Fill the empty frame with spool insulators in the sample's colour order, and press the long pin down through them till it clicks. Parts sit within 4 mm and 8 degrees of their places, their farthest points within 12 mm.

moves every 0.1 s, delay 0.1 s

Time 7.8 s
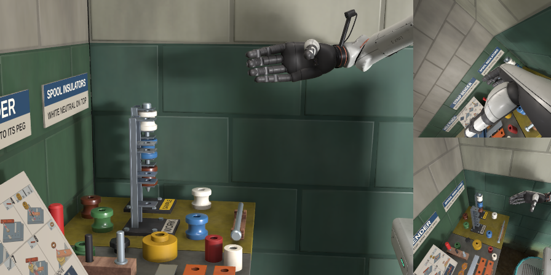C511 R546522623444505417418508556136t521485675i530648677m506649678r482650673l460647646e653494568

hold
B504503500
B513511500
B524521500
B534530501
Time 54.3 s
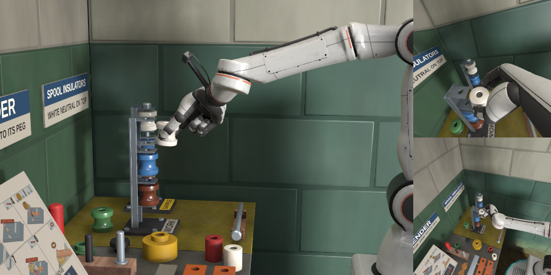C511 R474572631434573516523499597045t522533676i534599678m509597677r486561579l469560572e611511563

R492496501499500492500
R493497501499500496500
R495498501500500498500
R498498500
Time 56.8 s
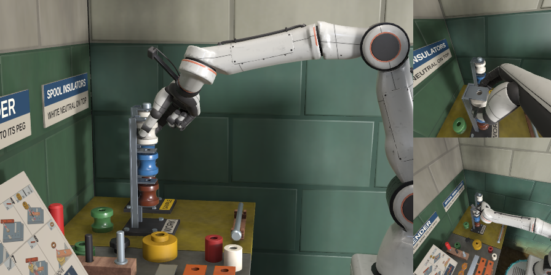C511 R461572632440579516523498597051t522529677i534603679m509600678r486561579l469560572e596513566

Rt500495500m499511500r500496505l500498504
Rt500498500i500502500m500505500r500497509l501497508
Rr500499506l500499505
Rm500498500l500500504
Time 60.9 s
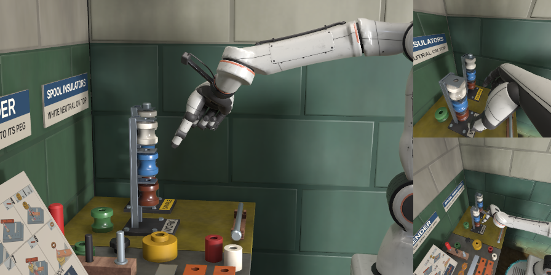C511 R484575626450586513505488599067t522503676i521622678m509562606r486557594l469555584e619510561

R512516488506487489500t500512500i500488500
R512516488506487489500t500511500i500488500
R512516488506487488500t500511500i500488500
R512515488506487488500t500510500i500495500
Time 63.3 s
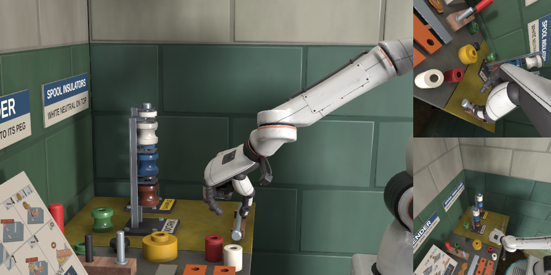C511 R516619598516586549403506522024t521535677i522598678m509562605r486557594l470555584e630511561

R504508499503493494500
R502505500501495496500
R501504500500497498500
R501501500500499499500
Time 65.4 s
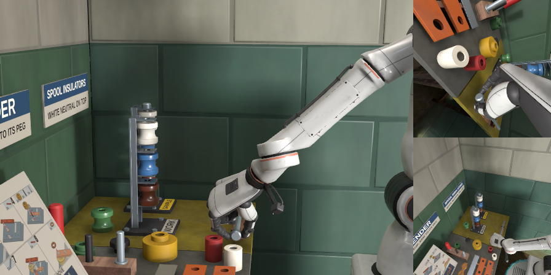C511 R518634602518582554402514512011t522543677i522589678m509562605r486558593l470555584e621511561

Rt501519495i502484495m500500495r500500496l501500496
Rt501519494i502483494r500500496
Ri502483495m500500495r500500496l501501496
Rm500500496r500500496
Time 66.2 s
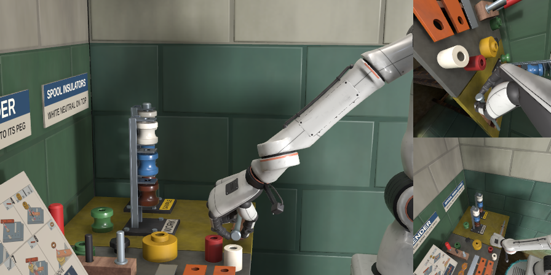C511 R519634602518582554402514512009t522546676i522588677m509563594r486558583l470558575e621511561

R500498500m500500496r499501497l500501497
R500497500499500500500
R500494499498501500500m500501497r500502498l500501499
R499490499497501501500
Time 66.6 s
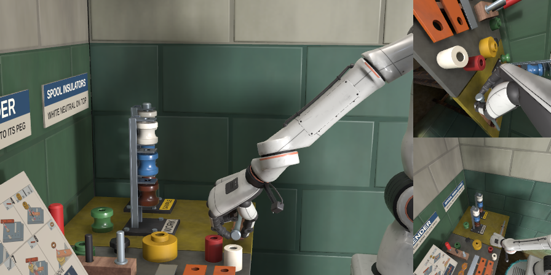C511 R519633602518583553402514512009t522546676i522589678m510563590r486559580l469559573e621511561

R499483498494500502500
R500475498491500502500
R501467499489501502500
R501463500488501503500
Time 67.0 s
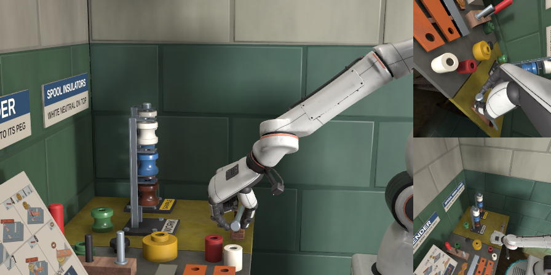C511 R518624601516589543401512511009t521546676i522589678m510564589r486560580l469559572e630511559

R501461502487500503500
R501457506486501504500
R502456510485502505500
R503455516485503506500
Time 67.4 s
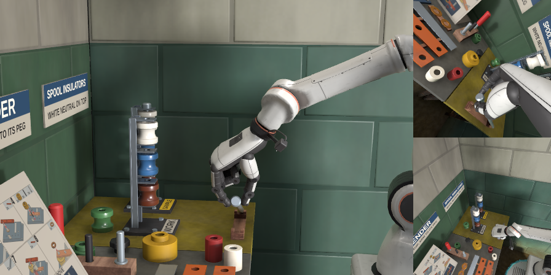C511 R518609601510596526401508510009t521546676i522589678m510564589r486560580l469559572e637513555

R504455522485504507500
R505457527485505508500
R505462530485506508500
R506467534486508508500
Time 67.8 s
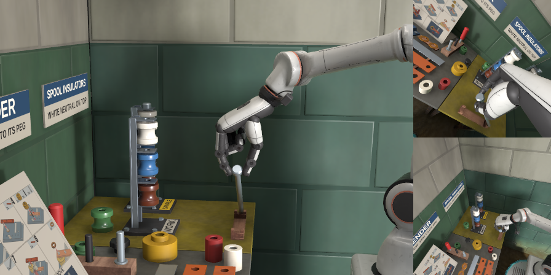C511 R520589611497600501401497516009t521546676i522589678m510564589r486560580l469559572e635513547

R506473535486509508500
R506478534487509507500
R506482533487510507500
R506486532487511506500
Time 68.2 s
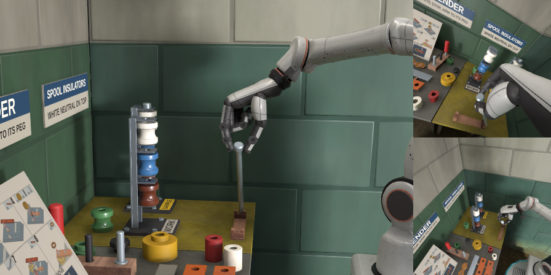C511 R522579625484597481405490530009t521546676i522589678m510564589r486560580l469559572e626512550

R506488531488511506500
R506490530488511506500
R506491529488512505500
R506491528489513505500
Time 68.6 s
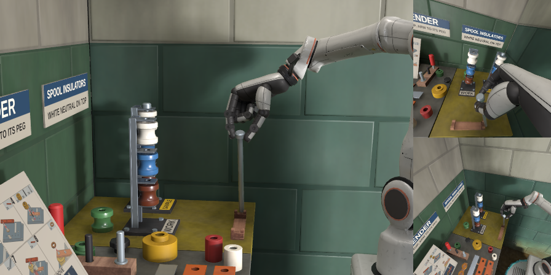C511 R524574638471590467413489548009t521546676i522589678m510564589r486560580l469559572e620511556

R506489527489513504500
R506486526489514504500
R505482526490514503500i503482494r499501499
R503476521491515503500
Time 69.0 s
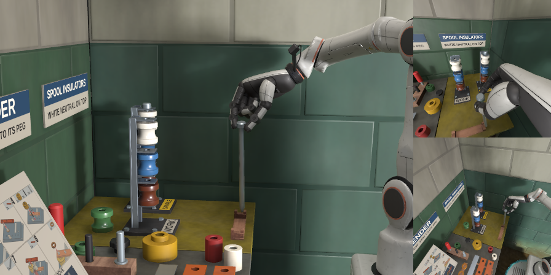C511 R525568649457581459425494566009t521546676i522589678m510564589r486561579l469559572e617510561

R499470516492515503500
R493463509493515503500
R488459504494514503500
R483457498496514503500
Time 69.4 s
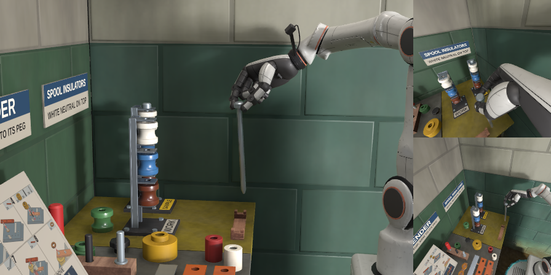C511 R522553654445573460441500581009t520546676i522588677m510564589r485561579l469559572e618510559

R479455493498513503500
R475452490499513503500
R474453489499512502500
R473454488499512501500
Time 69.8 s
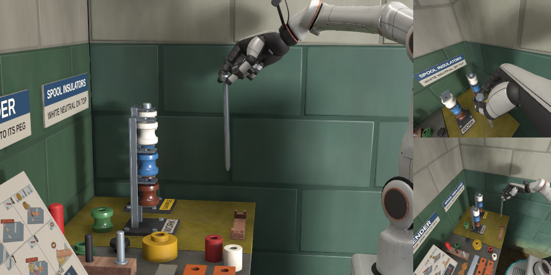C511 R513536652436570468456501590009t520546676i522588677m510564589r485561579l469559572e620511556

R471454488500511501500
R470455487500511501500t504518495
R469457486500511501500
R468458485500512501500
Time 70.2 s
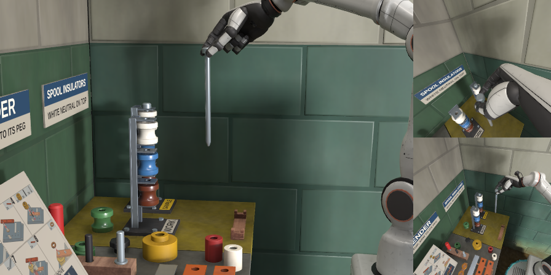C511 R500517648432570478471502596009t520546676i522588677m510564588r485561579l469559572e621511557

R467460484501512501500
R464464483501512501500
R463468483500512502500
R462474483500512502500
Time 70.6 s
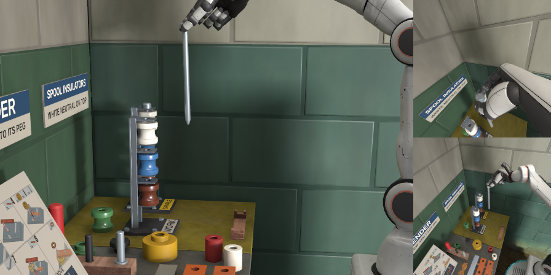C511 R482500641428569493492501600009t521546676i522588677m510564588r485561579l469559572e610511566

R463479483501511502500
R467486485501510502500
R472490487500508502500
R479494491500506502500
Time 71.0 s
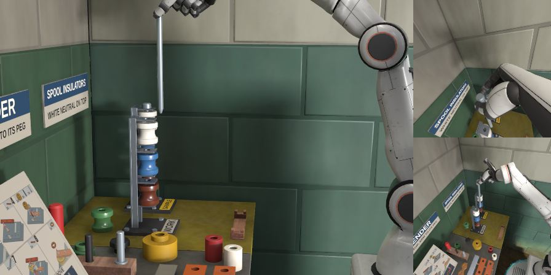C511 R468494635427568505507500600009t521546676i522588677m510564588r485561579l469559572e597513569

R486497494500504502500
R493498496
R497498498
hold
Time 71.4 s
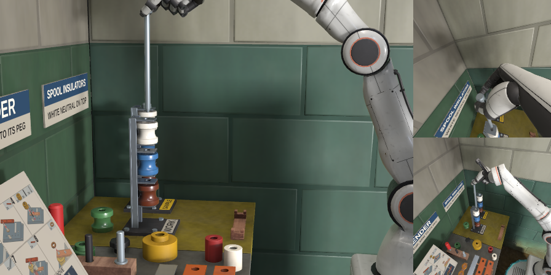C511 R462493633426567508512500599009t521546676i522588677m510564588r485561579l469559572e587516570

R501499500500500500500
hold
R502498500
hold
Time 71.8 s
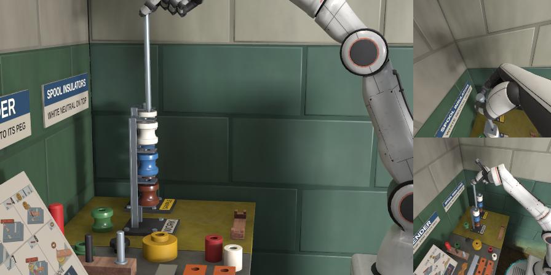C511 R462493633427567508512500599009t521546676i522588677m510564588r485561579l469559572e587516570

R502498500
R501499499
R500500498
R500501497
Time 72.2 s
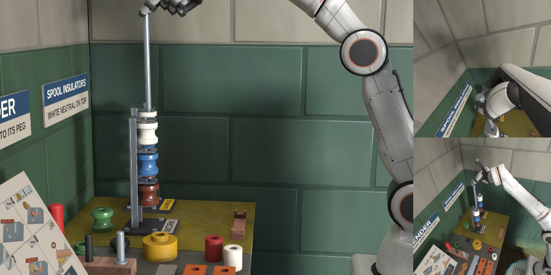C511 R461493633427567508512500599009t521546676i522588677m510564588r485561579l469559572e586517570

R500504497
R500506498
R501506499
R502506499
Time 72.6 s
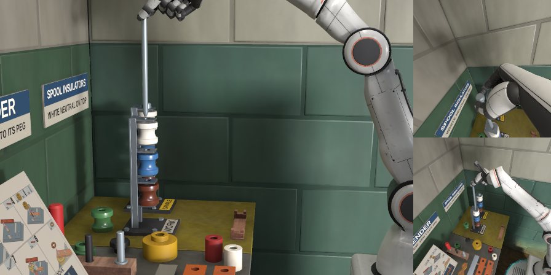C511 R460496632427567508512500599009t521546676i522588677m510564588r485561579l469559572e588516570

R502505499
R502504500
R502501500
hold
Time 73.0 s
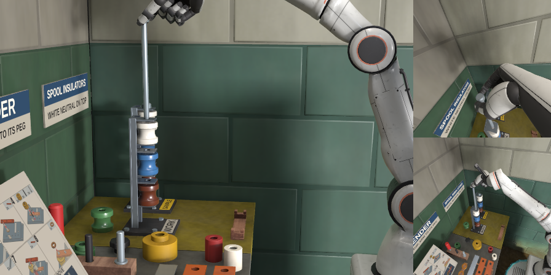C511 R460499632426567508512501599009t521546676i522588677m510564588r485561579l469559572e591515569

hold
hold
hold
R503498500
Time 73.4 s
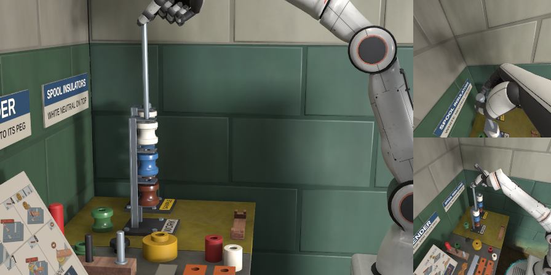C511 R460499632426567508512500599009t521546676i522588677m510564588r485561579l469559572e591515569

hold
hold
hold
R503502499
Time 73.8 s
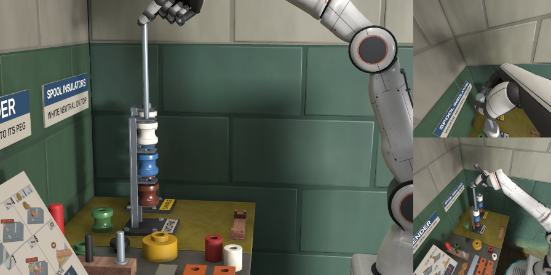C511 R460499632426567508512500599009t521546676i522588677m510564588r485561579l469559572e591515569

R504507499
R504510498
R505512499
R504516499
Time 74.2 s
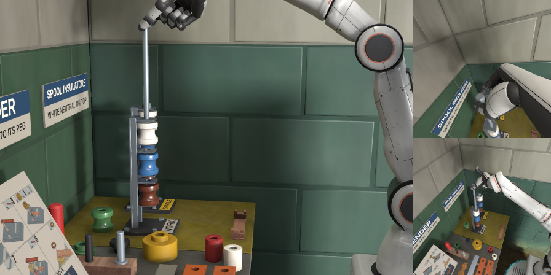C511 R461504631426567508512500599009t521545676i522588677m510564588r485561579l469559572e595514567

R503520500
R501526499500500499500
R502530500
R502532500500500498500
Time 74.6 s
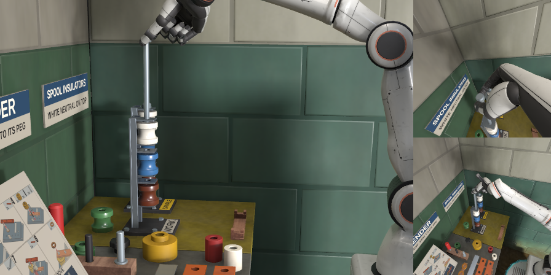C511 R461516631427568508512500599009t521545676i522588677m510564588r485561579l469559572e601512566

R502530500
R501531500
R501531500499501498500
R502531500
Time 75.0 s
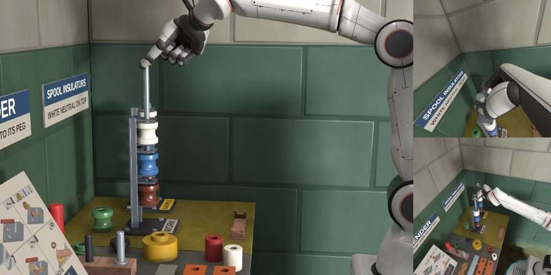C511 R461530632428569509512500599009t521545676i522588677m510564588r485561579l469559572e604512565

R502532499500500498500
R502531500
R501530500500500499500
R501529500
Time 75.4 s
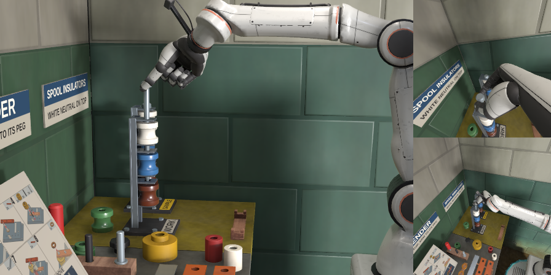C511 R461543632429570509512500599009t521545676i522588677m510564588r485561579l469559572e605511565

R502527500500500498500
R502522500
R502517500
R502510500
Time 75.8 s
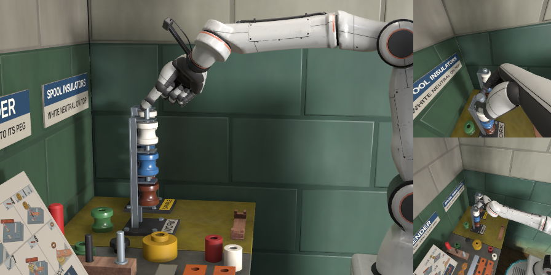C511 R461555632431572509512500599009t521545676i522588677m510564588r485561579l469559572e605511565

R502505500
R502501500
hold
hold
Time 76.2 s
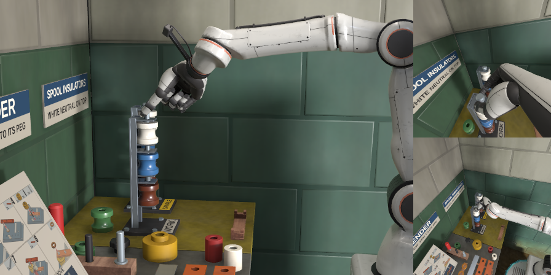C511 R461557632431572509512500599009t521545676i522588677m510564588r485561579l469559572e604511565

R501499500t503513496i502487496
Rt501505499i501495499
Rt500499500i500501500
Rt500499500i500501500
Rt500499500i500502500
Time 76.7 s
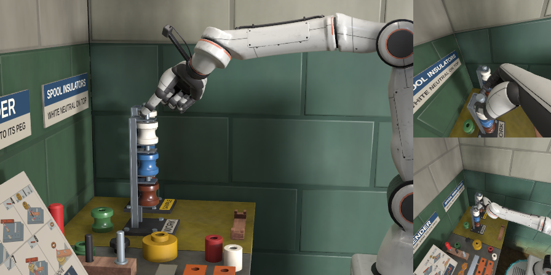C511 R461558632431572509512500599012t521544676i522590678m510564588r485561579l469559572e604512565

Rt500496500m500500503r500499502l500499502
Ri500502500m500498510r501495505l501496504
Rm500499507r500497508l501499506
R502498500i499501500m499499510r500499505l501499504
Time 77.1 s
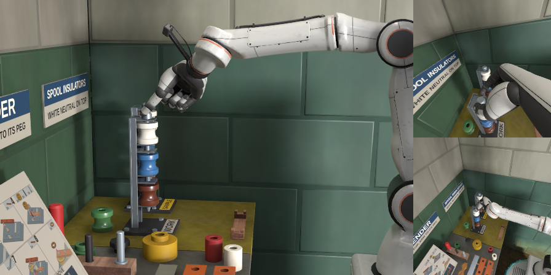C511 R461557632431572509512500599015t521541676i522592678m510562596r486557585l469556576e604512565

R502492500m499500507r500500503l500501505
R502486501t500503500i499499500m499500508r500500507l501498507
R503483502t500504500i500496500
R503484502t500504500l501499503
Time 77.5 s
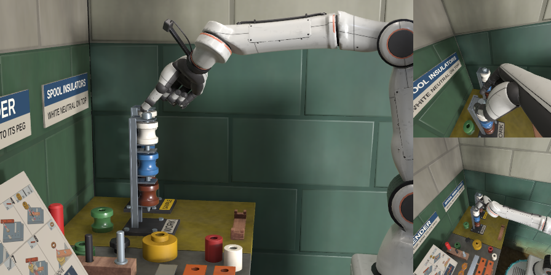C511 R462553632431572509512500599013t521543676i521592678m509562605r486557592l470555584e605511565

R502489501t500503500i500495500
Rt500503499i501496499m499500500
Rt501514496i503486496m500500496r500500497l500501497
Rt500502500i501497500m499500500r500500501l501500500
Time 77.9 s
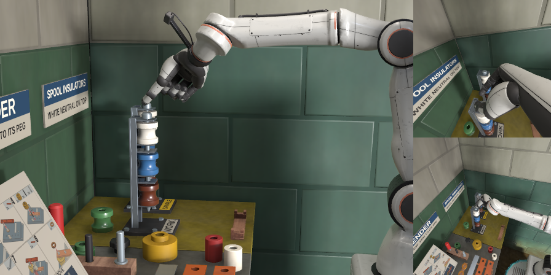C511 R462550632431572509512500599006t521547676i523586677m508562605r486557593l470555585e605511565

Rt500499502r500500501
Rt499496502i499503502l500500501
Rt500502501i500498501
Rt500505500
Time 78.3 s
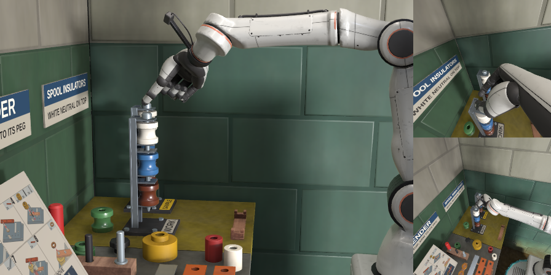C511 R462550632431572509512500599003t521549676i523584678m508562605r486557593l470556584e605511565

Rt500505500i501496500
Rt500505500i501495500
Rt500504500i500495500m501500500
Rt500504500i499495500
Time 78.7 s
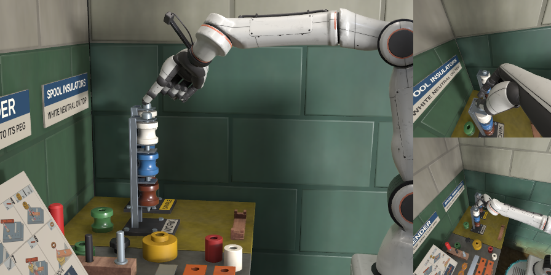C511 R462550632431572509512500599000t522556677i524578679m508562605r486557594l469556584e605511565

Ri500496500
R501500500t501510497i502489496m500500498r500500498l501500499
R501503500t502523491i504476490m500500495r500500496l501501496
R501507500t503528489i505473488r500500496
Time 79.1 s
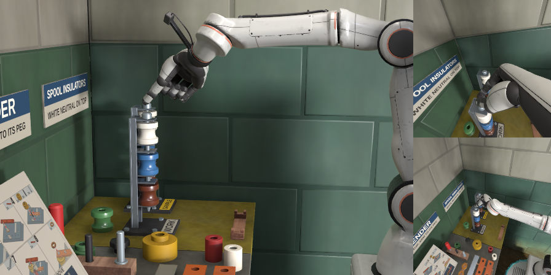C511 R462551632431572509512500599000t521558676i523574678m508562603r486557591l470556583e605511565

R501510500t502518493i504482493m501500495r500500496l501501496
R501511500t501510496i502490496m501500496r500500496l501501497
R501511500t501501498i501498499m500500496r500501496l501501497
R501511500t500500499i499499500m500500496r500501496l500501497
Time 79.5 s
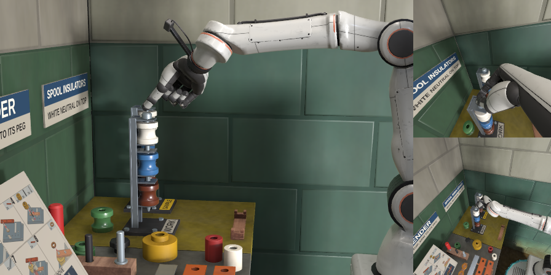C511 R462555632431572509512500599000t521558676i525574678m509562598r486557587l470557578e605511565

R502511500m500500496r500501497l500500497
R501513500t500513495i503486494m500501499r499501499l500500499
Rt500526489i506472487m500501500r499501499
R498511501t499531486i506467483m500501498r499502498l500500499
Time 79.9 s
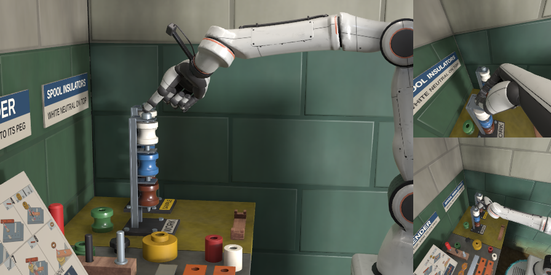C511 R462557632430571509512500599000t525560674i523575678m509563594r486558584l469558576e606511564

Rt499525489i506471487l500501498
Rt499521492i505476490
R499509500t498516494i504481492l501500500
R500505500t498512497i503485495m500500502r500500501l501499501
R500498500t497509498i502488496r500499502l501499502
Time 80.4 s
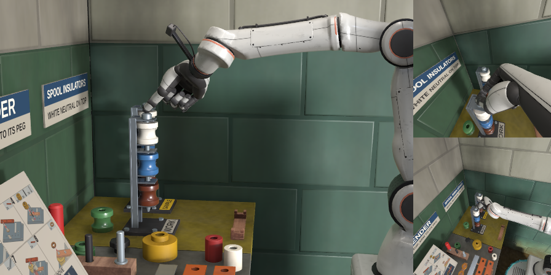C511 R462557632430571509512499599000t526561675i524575678m509563592r485560582l469559574e606511564

R502487500t496498500i500497498m500499505r500499503l501498503
R507477500t496479502i498516500m500499508l501497504
R520470498t497467501i498529500m500501506r501496506l501497505
R532471497t498471501i498527500m499502505r501496506l501498504
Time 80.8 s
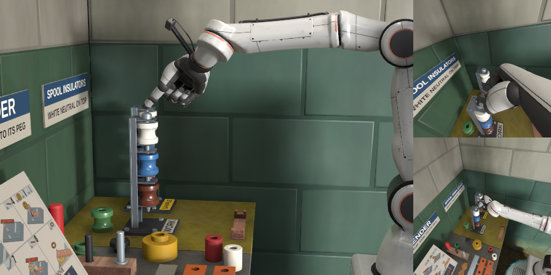C511 R463552632431572509512500599000t523555676i523578678m509562598r486559585l470556578e606511564

R538473496i499516500m499500503r500498505
R539478496m500500502l501500502
R533483497i500502500m500499502r500501502l500501502
R527488498r500501502
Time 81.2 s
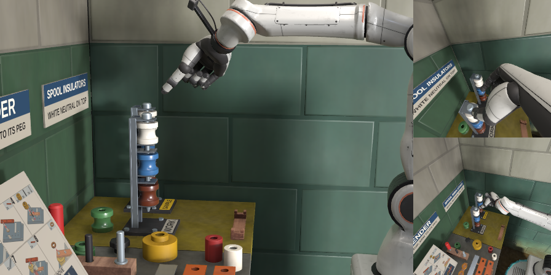C511 R478541630430571509512500599037t521527677i521606679m509563603r486555591l470554582e620511560

R518493498m500499502r500501502l500501502
R511495499
R505498500r500501501
hold
